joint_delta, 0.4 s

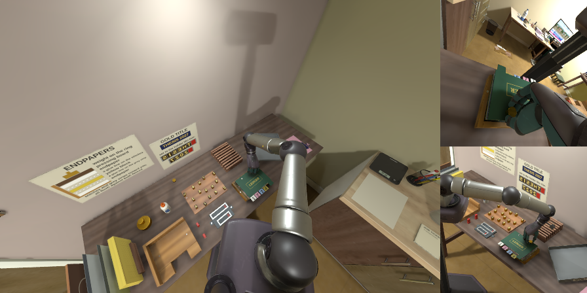R joints 6 92 43 51 127 -90 6, 548 61 83, 0 0 -100, -89 -46 0, 16, tips 16 31 124, 21 63 125, 4 62 125, -13 56 122, -27 58 109. Torso joints 896. Base. Camera 17 171 974, 60 14 -79, 22 -97 0

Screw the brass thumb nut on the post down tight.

R619523564496671582858485t502515495i499492498m501495498r500500500l500500500 B500500500
